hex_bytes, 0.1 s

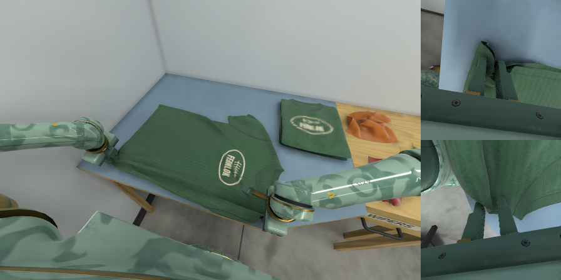R 176 532 115, 4 100 6, 29 -7 95, 20. L -398 532 332, -21 96 21, 31 -14 94, 15. Base. Head 17 52. Camera 1383, 0 78 62, 100 0 0

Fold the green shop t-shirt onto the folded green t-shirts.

80080080A8008008008C08008008007FB7FC7FD8BA800800800800800
